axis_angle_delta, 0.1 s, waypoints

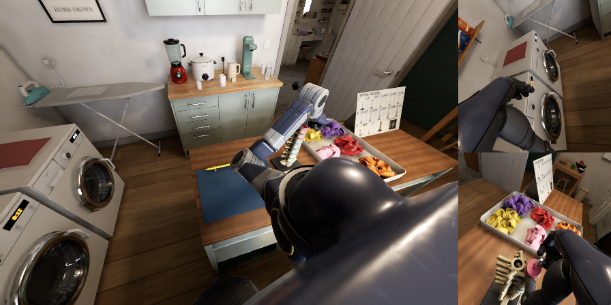R 314 -685 1129, 27 -9 -96, -33 -94 0, 27, tips 16 18 107, 16 76 108, 6 44 74, -10 40 66, -22 40 59. L 494 348 1273, 0 0 -100, -100 0 0, 96, tips 15 12 123, 21 -106 124, 4 -106 125, -13 -107 122, -28 -104 102. Base. Head -40 45. Camera 94 -53 1536, 54 -46 -70, -64 -76 0

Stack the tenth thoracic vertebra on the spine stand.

right position: -2.0 1.1 1.8; rotation: 0.13 -0.11 -0.99 0.4; gripper: 2.6; thumb: 0.0 0.0 0.0; index: 0.0 0.0 0.0; middle: 0.0 0.0 0.0; ring: 0.0 0.0 -0.1
left position: 0.0 0.1 0.0; rotation: -0.05 -1.00 0.00 0.1
base: 0.0 0.0 0.1
head: 0.1 0.0
